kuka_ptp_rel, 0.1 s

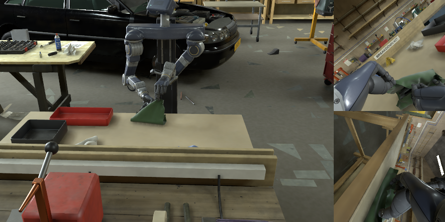R joints -34 -23 11 118 10 -26 -79, 439 -91 856, 87 -21 -44, 23 97 0, 53, tips 15 0 124, 15 93 125, 6 43 74, -10 40 66, -21 39 60. L joints 75 -40 -99 120 -31 -58 -15, 449 -24 966, 41 -11 -91, -87 24 -42, 0, tips 15 -45 124, 25 -44 124, 7 -50 126, -11 -43 56, -22 -42 51. Torso joints 563. Base. Camera 2278 143 1744, -90 -6 -43, -6 100 -1

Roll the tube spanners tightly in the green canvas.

R: GRIP(52.8)
L: GRIP(0.4)
